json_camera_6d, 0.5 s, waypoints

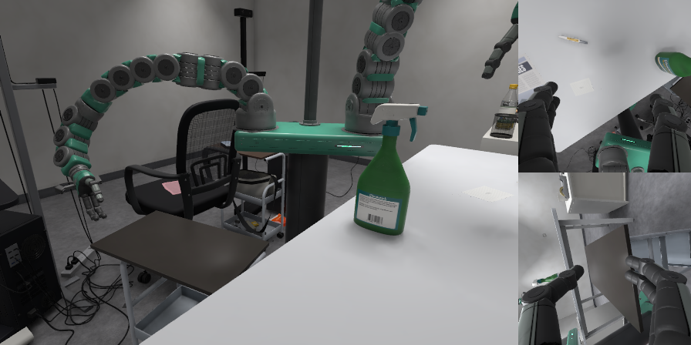R -482 106 943, 63 62 -47, -31 75 59, 59, tips 0 -39 145, 12 37 146, -12 37 146. L 539 -207 638, -1 95 32, -99 3 -10, 126, tips 0 75 145, 12 -74 147, -12 -74 147. Camera 1097, 0 -95 -32
{"right": {"position": [-0.482, 0.106, 0.943], "rotation": [-0.715, 0.224, -0.663, -0.308, 0.750, 0.586], "gripper": 0.059, "thumb": [0.000, -0.039, 0.145], "index": [0.012, 0.037, 0.146], "middle": [-0.012, 0.037, 0.146]}, "left": {"position": [0.539, -0.207, 0.638], "rotation": [0.103, 0.322, -0.941, -0.995, 0.028, -0.099], "gripper": 0.126, "thumb": [0.000, 0.075, 0.145], "index": [0.012, -0.074, 0.147], "middle": [-0.012, -0.074, 0.147]}}

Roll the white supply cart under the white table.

{"right": {"position": [-0.488, 0.160, 0.967], "rotation": [-0.726, 0.223, -0.650, -0.289, 0.759, 0.584], "gripper": 0.059, "thumb": [0.000, -0.039, 0.145], "index": [0.012, 0.037, 0.146], "middle": [-0.012, 0.038, 0.146]}, "left": {"position": [0.538, -0.207, 0.638], "rotation": [0.103, 0.322, -0.941, -0.995, 0.029, -0.099], "gripper": 0.126, "thumb": [0.000, 0.075, 0.145], "index": [0.012, -0.074, 0.147], "middle": [-0.012, -0.074, 0.147]}}
